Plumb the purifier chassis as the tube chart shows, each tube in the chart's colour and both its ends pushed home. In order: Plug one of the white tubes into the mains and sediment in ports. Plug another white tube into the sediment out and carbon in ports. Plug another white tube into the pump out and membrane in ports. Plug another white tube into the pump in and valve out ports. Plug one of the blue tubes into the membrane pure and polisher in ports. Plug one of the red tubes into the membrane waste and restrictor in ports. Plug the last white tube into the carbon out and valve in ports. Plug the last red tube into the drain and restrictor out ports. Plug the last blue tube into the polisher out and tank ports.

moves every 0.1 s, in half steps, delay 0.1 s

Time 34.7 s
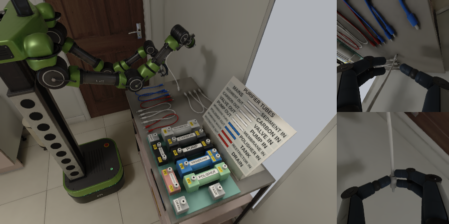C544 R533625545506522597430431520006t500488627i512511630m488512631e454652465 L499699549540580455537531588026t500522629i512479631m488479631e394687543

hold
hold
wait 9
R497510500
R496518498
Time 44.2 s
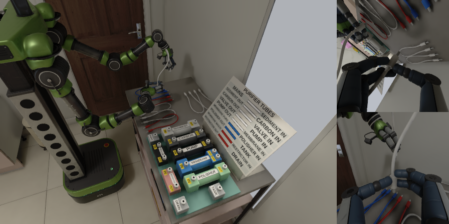C544 R487684506553499585584491447004t500490625i512511630m488512631e391709432 L508675531524567429557549566000t500507628i512485632m488500627e409669545

hold
hold
L497498500
B500500496
B499500487
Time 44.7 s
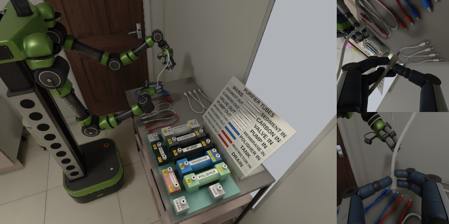C544 R487684506553499585584491447004t500490625i512511630m488512631e391709432 L508675531524567429557549566000t500507628i512485632m488500627e409669545

R497498500 B499500473
B498499460
B498499448
B497499438
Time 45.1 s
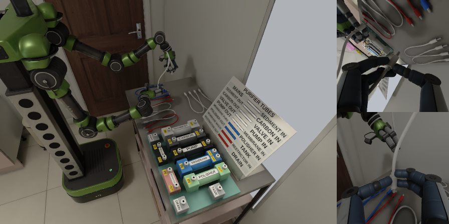C544 R489684492560499580579491440004t500490625i512511630m488512631e386709426 L512675515518566427563549560000t500507628i512485632m488500627e416669536

B497500430
B496500426
B496499424
B497499423
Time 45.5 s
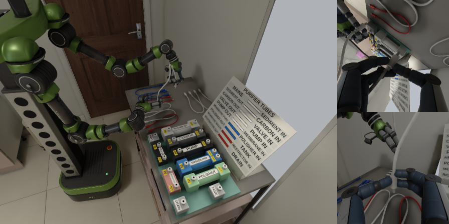C544 R488684459575499566565491425004t500490625i512511630m488512631e374709415 L516675476502567425574549546000t500507628i512485632m488500627e427669516

B497499425
B497500431
B497499439
B498499448
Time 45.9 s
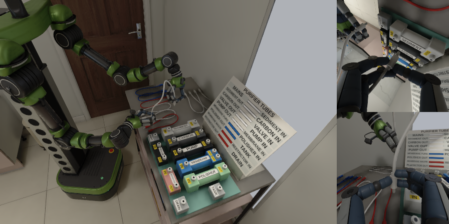C544 R481684426588499548548492413004t500490625i512511630m488512631e360709408 L512675437486567427582549530000t500507628i512485632m488500627e433669496

B498499459
B499500473
B499500487
hold
